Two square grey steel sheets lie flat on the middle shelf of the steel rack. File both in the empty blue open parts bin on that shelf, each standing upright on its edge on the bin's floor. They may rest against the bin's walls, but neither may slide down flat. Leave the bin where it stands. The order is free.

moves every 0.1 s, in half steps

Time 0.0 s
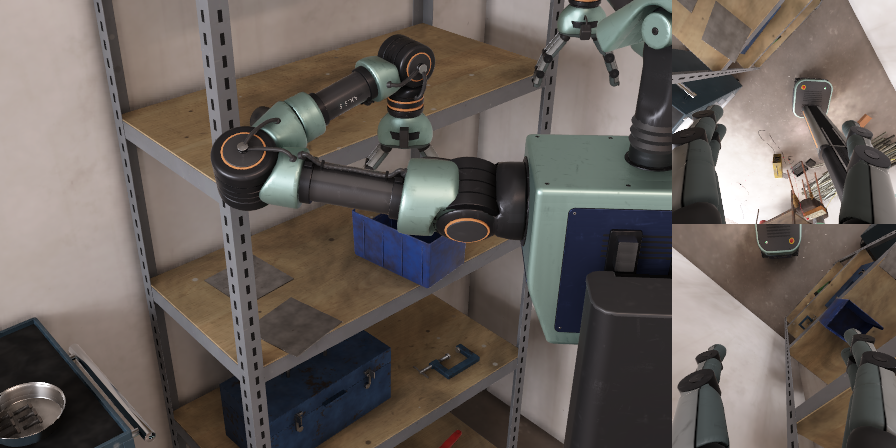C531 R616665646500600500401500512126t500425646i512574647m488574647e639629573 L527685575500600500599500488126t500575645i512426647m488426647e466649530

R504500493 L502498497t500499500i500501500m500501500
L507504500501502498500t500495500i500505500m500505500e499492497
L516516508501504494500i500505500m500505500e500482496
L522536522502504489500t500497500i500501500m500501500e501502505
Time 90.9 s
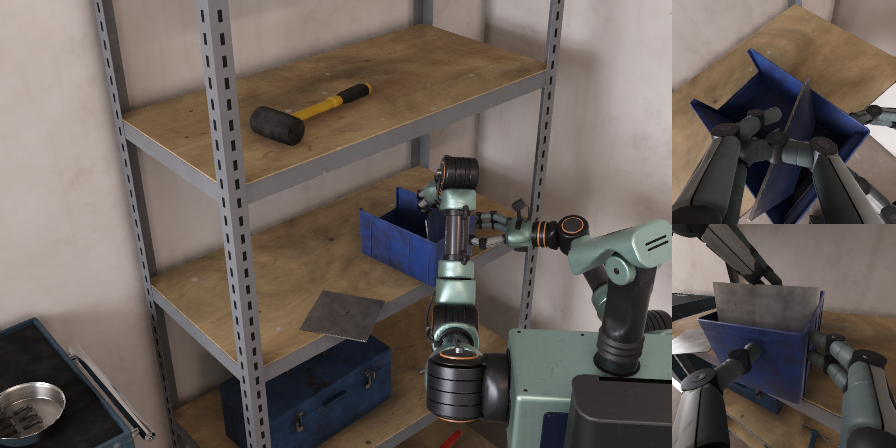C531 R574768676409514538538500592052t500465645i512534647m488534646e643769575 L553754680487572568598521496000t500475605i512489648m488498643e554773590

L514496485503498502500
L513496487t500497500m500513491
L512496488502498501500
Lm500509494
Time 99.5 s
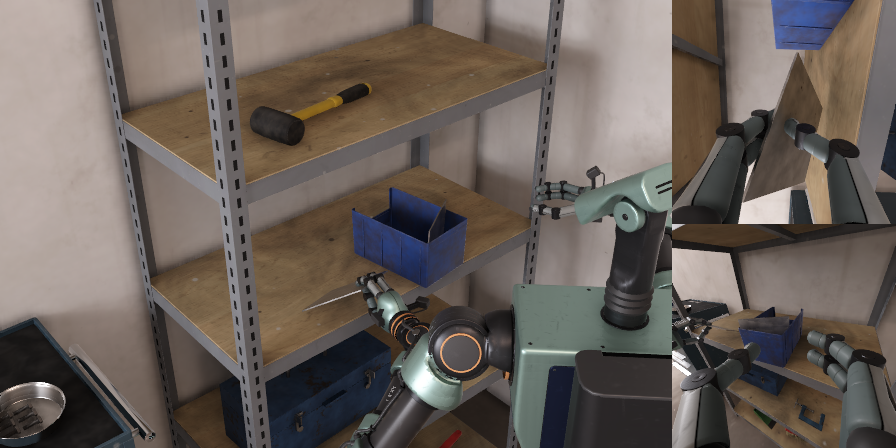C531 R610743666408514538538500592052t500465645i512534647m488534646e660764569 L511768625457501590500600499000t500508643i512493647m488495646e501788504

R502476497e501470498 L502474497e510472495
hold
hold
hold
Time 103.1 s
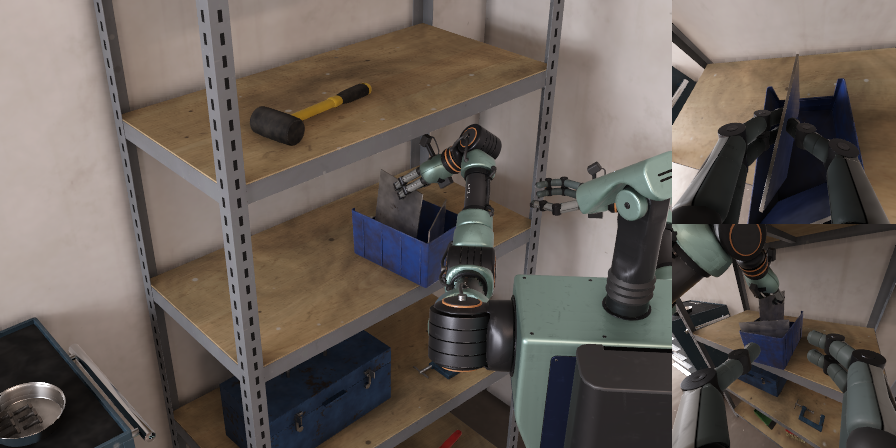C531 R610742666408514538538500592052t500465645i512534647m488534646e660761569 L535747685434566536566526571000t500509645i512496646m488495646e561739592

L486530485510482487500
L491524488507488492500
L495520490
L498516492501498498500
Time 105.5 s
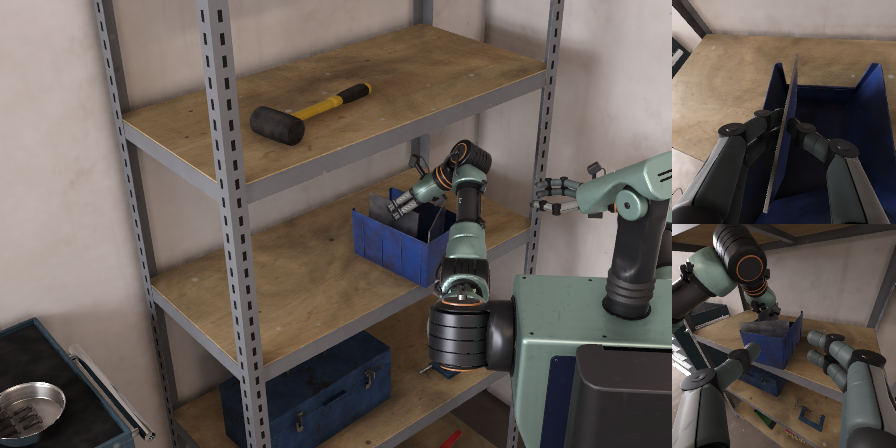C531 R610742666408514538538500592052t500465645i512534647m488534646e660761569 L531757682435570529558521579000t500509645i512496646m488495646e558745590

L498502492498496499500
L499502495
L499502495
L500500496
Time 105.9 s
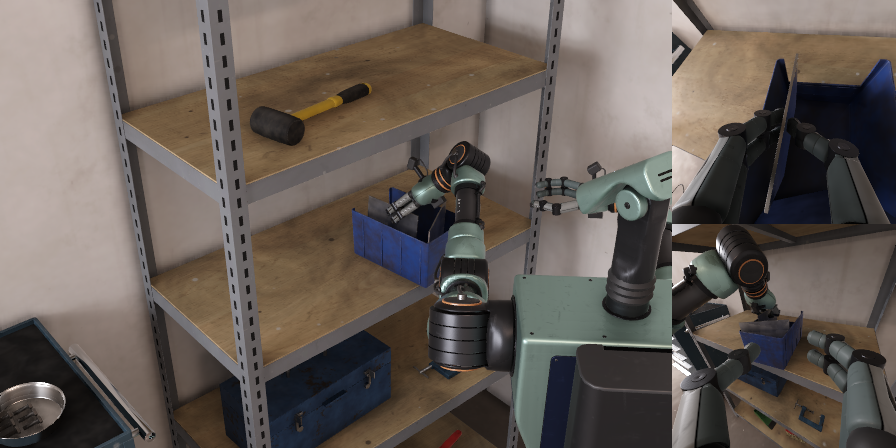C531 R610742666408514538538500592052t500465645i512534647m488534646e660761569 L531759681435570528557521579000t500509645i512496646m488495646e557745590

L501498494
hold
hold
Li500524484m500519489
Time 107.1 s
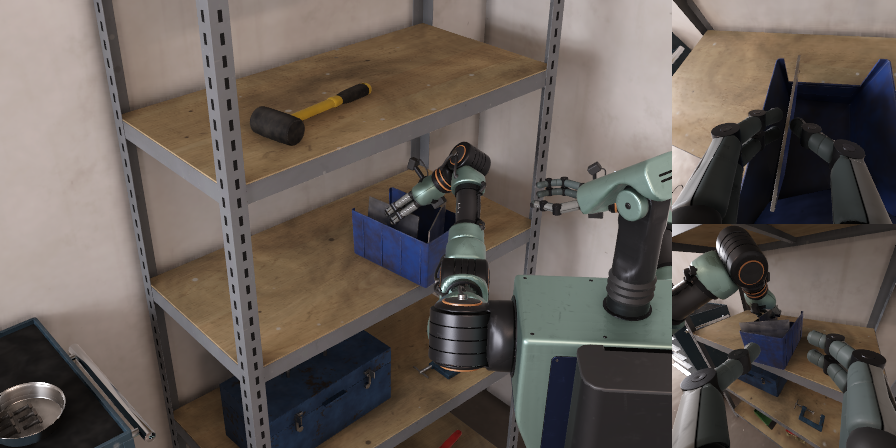C531 R610742666408514538538500592052t500465645i512534647m488534646e660761569 L531759681435570528557521579010t500516645i512489647m488489646e557745590

Lt500503500
Lt500502500i500497500
Lm500499500
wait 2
L499492495
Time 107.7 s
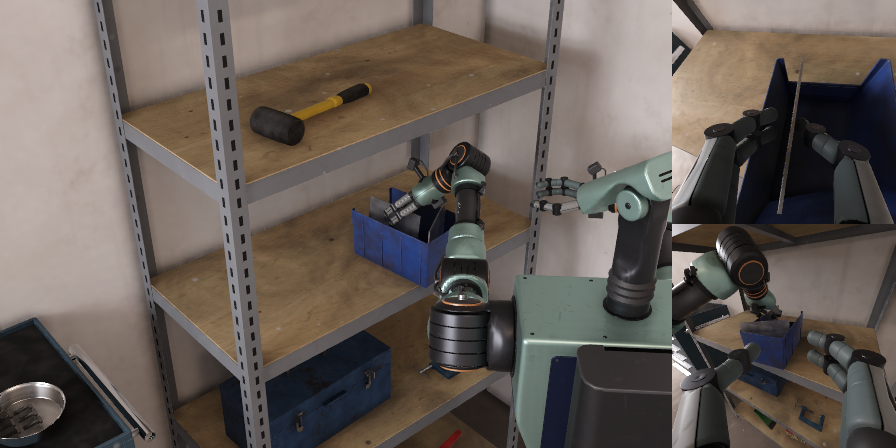C531 R610742666408514538538500592052t500465645i512534647m488534646e660761569 L531759681435570528557521579017t500519645i512485647m488486646e557745590

L499486495t500499500
L494482491497502501500
L491478488496504502500
L489480484496504502500
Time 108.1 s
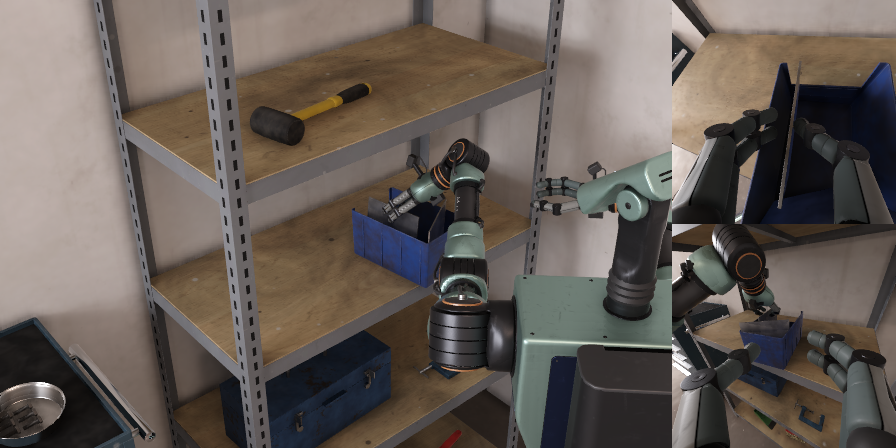C531 R610742666408514538538500592052t500465645i512534647m488534646e660761569 L530756680435570528558523578016t500519645i512485647m488486646e557745590

L487484483496504502500
L486488485
L489490487t500498500
L491492488501500503500t500497500
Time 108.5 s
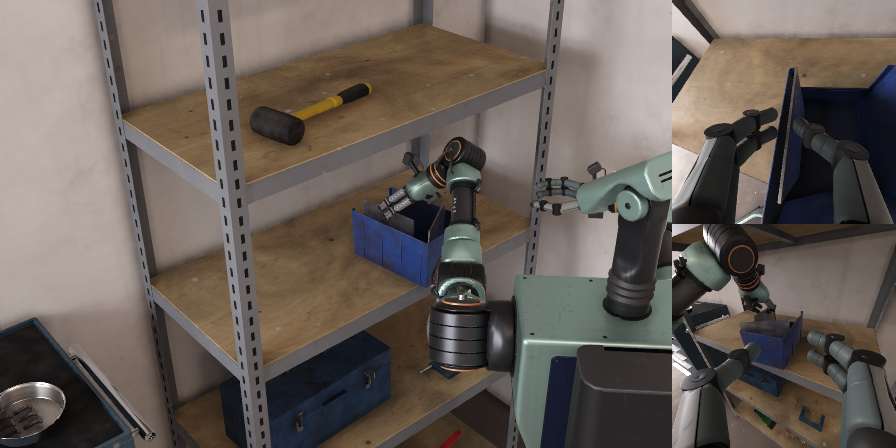C531 R610742666408514538538500592052t500465645i512534647m488534646e660761569 L527754678434570528559525577016t500519645i512485647m488486646e556747590

L494490487504500505500t500498500
L497482489508500507500
L502474489510500511500
L506466490514500515500
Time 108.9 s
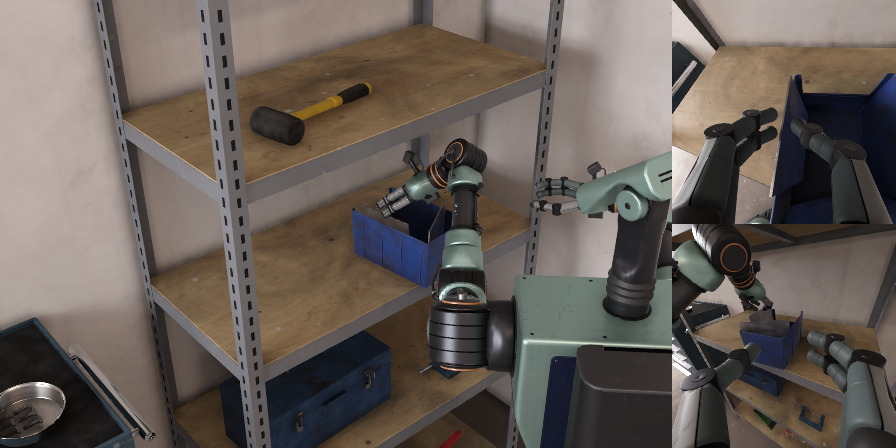C531 R610742666408514538538500592052t500465645i512534647m488534646e660761569 L526751676431565531558524578014t500516645i512485647m488485646e556751588

L508468491516500517500
L504478493
hold
L499496497502500501500
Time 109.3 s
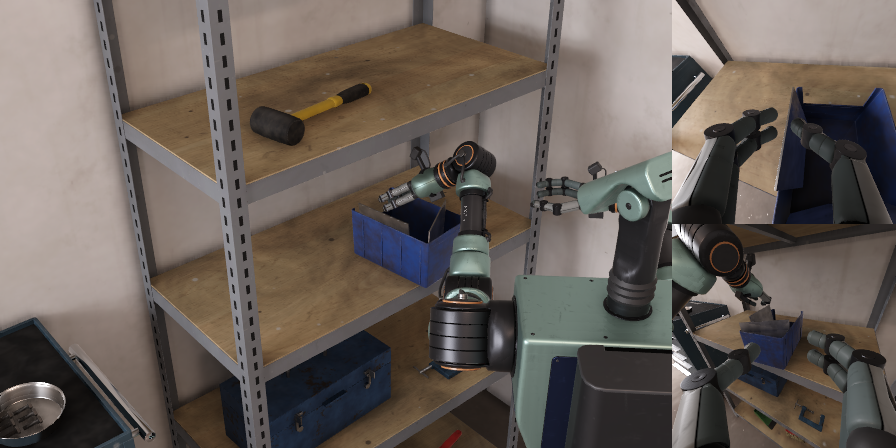C531 R610742666408514538538500592052t500465645i512534647m488534646e660761569 L527746675427558536557523579014t500516645i512485647m488485646e559753587

hold
hold
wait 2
L499498497
L498500499
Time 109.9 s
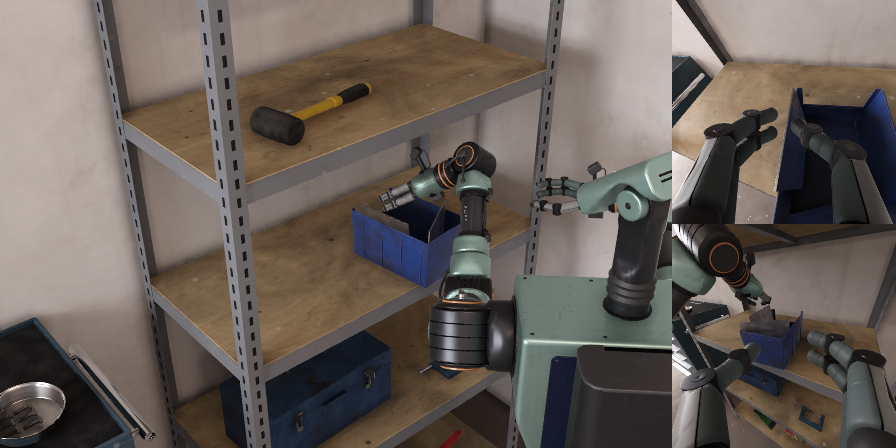C531 R610742666408514538538500592052t500465645i512534647m488534646e660761569 L527746675427557536557523579014t500516645i512485647m488485646e559753586

hold
hold
hold
L509486489504504505500t500509500i500491500m500491500
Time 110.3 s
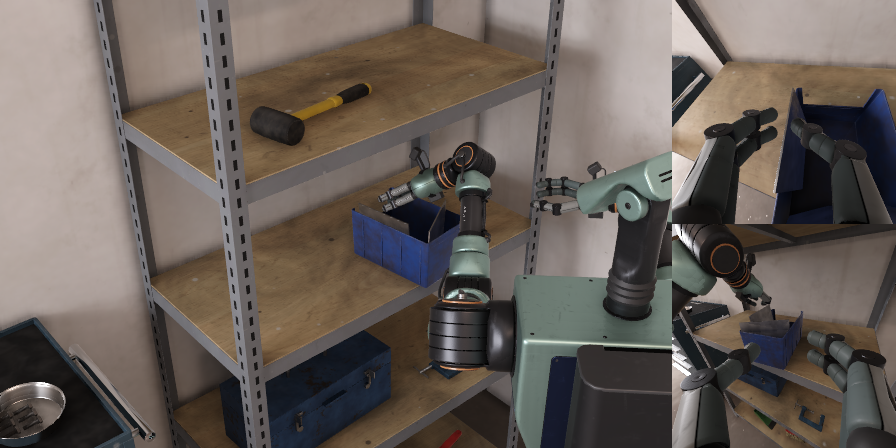C531 R610742666408514538538500592052t500465645i512534647m488534646e660761569 L527746675426557536557523579014t500517645i512485647m488485646e559753586

L516474477509508508500t500517500i500483500m500482500
L524474461512518507500t500524500i500476500m500475500
L525478447510526506500t500526500i500473500m500473500
L522482436508534502500t500527500i500472500m500472500
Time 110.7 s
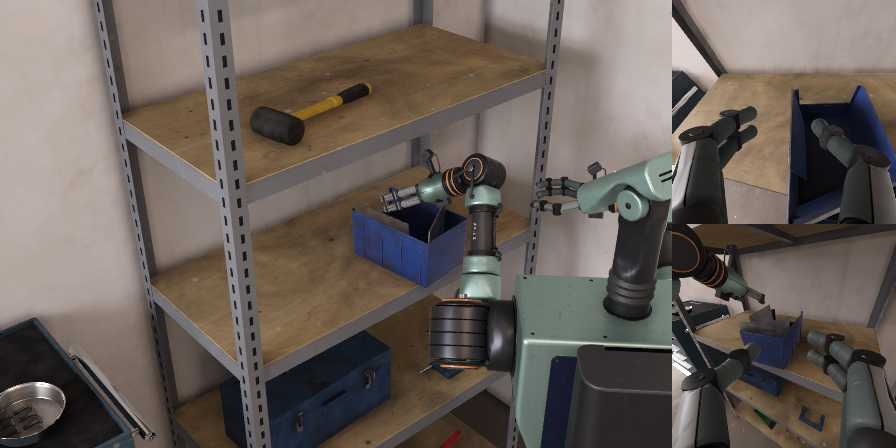C531 R610742666408514538538500592052t500465645i512534647m488534646e660761569 L531742669429551549565520573060t500540646i512462647m488462647e563763580

L519480434504536500500t500527500i500472500m500474500
L517480438499536497500t500527499i500476500m500477500
L518482443495536497500t500519499i500486500
L519486446495536497500t500509499i500489499m500488499
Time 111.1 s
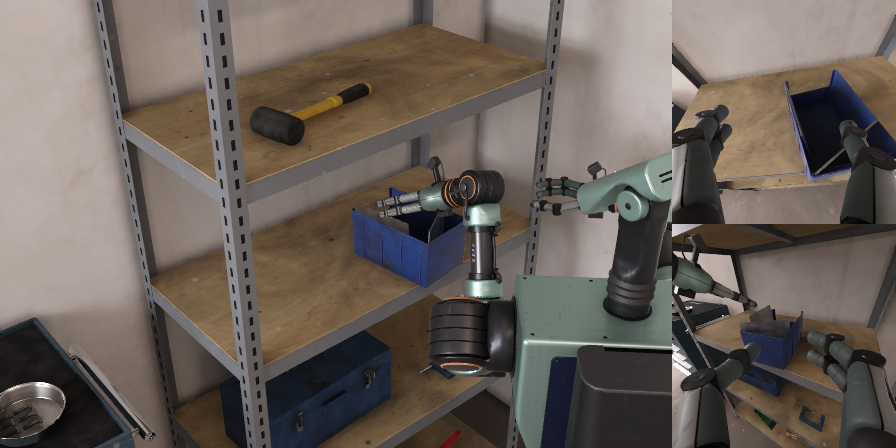C531 R610742666408514538538500593052t500465645i512534647m488534646e660761569 L536738655448552567584519551126t500574645i512431647m488431647e565772571

L519494446492536498500t500503500
L518500450491534499500
L517504456490530501500
L513504466493522500500
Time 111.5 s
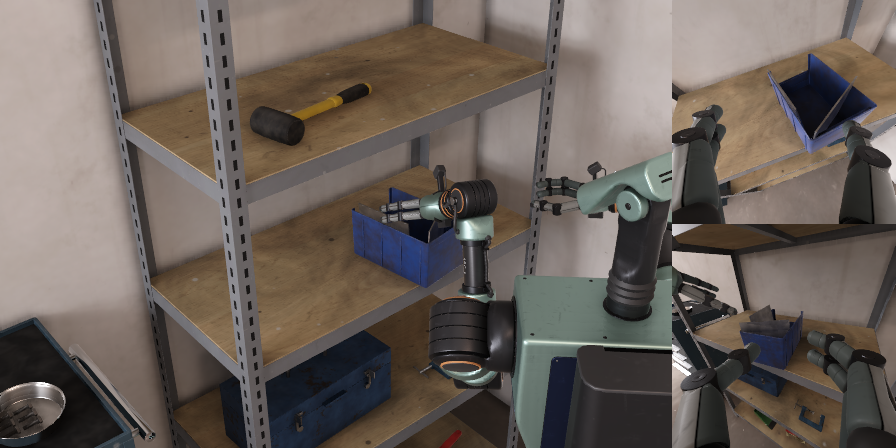C531 R610742666408514538538500592052t500465645i512534647m488534646e660761569 L540739646464556575593521529126t500576645i512425647m488426646e562776568

L510502476496514500500
L506500487
hold
L501496498500500500500
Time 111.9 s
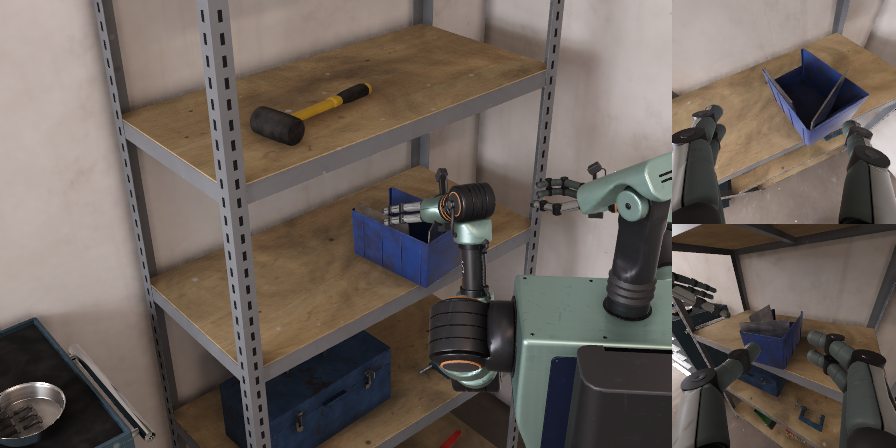C531 R610742666408514538538500592052t500465645i512534647m488534646e660761569 L541739644468557575595521524126t500576645i512425647m488426646e561777567

hold
hold
hold
hold
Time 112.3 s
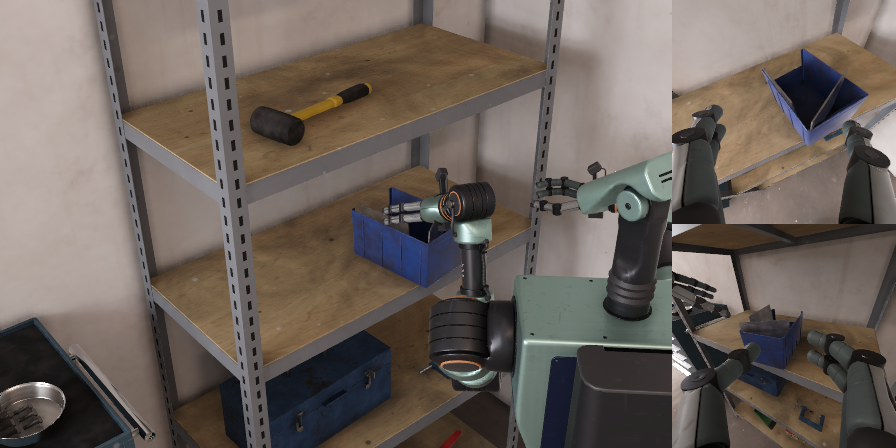C531 R610742666408514538538500592052t500465645i512534647m488534646e660761569 L541739644468557575595521524126t500576645i512425647m488426646e561777567

hold
hold
hold
hold
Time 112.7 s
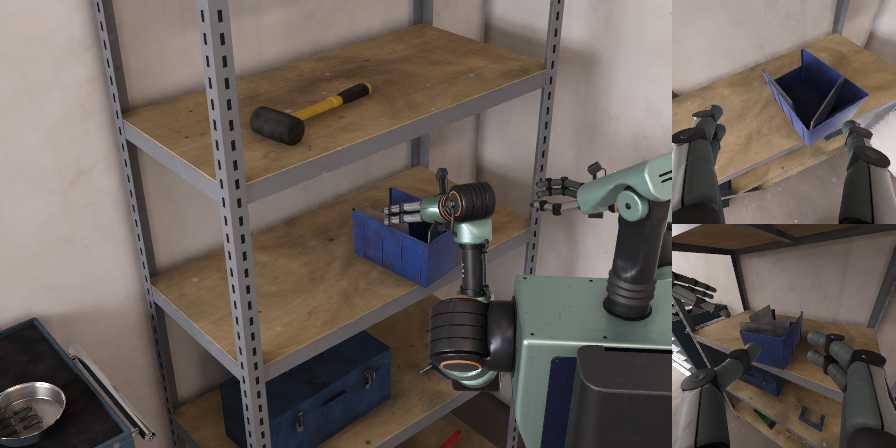C531 R610742666408514538538500592052t500465645i512534647m488534646e660761569 L541739644468557575595521524126t500576645i512425647m488426646e561777567

done
